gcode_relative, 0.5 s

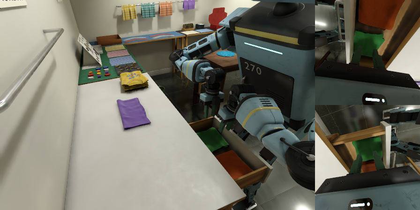R 280 -85 810, 8 14 -99, -100 0 -8, 33. L 277 32 811, 6 -14 -99, 100 0 6, 31. Base. Camera 737 472 1349, -24 -79 -56, -94 33 -5

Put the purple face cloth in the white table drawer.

T1 G91 G1 X0.2 Y-0.1 Z0.8
T2 G91 G1 X0.2 Y-0.3 Z0.7 A-0.2 B0.1 C0.0 S33.4
